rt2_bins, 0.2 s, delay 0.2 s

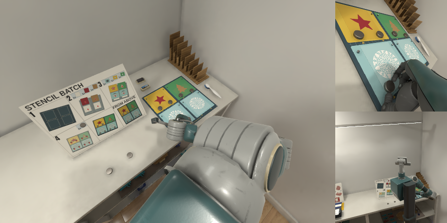R 267 -342 6, 1 -1 -100, 33 -95 1, 17, tips 17 24 107, 17 68 108, 6 45 64, -11 42 57, -22 41 52. Base. Head -49 57. Camera 96 -57 673, 36 -41 -84, -76 -66 0

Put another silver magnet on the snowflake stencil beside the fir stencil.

0 128 128 128 128 128 128 184 128 128 128 128 128 128 128 128 131 128 128 129 128 128 130 128 128 128 128 128
